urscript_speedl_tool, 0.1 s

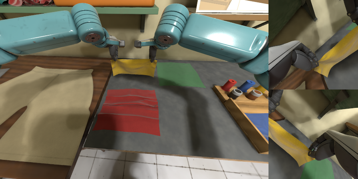R 88 226 428, 1 97 22, 7 -22 97, 0, tips 15 40 124, 21 54 125, 4 52 123. L -98 226 441, 2 97 22, -6 22 -97, 0, tips 16 -40 124, 21 -54 125, 4 -52 124. Base. Head 4 46. Camera 353, 0 72 69, 100 0 0

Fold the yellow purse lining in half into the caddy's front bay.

speedl(in_tool([-0.008, -0.046, -0.083, 0.00, 0.00, 0.00]), a=5) # right
rq_move(255) # right
set_thumb([0.000, 0.000, 0.000]) # right
set_index([0.000, 0.000, 0.000]) # right
set_middle([0.000, 0.000, 0.000]) # right
speedl(in_tool([-0.001, 0.047, -0.083, -0.05, 0.01, 0.00]), a=5) # left
rq_move(255) # left
set_thumb([0.000, 0.000, 0.000]) # left
set_index([0.000, 0.000, 0.000]) # left
set_middle([0.000, 0.000, 0.000]) # left
set_base([0.000, 0.000, 0.00])
set_head([0.00, 0.00])
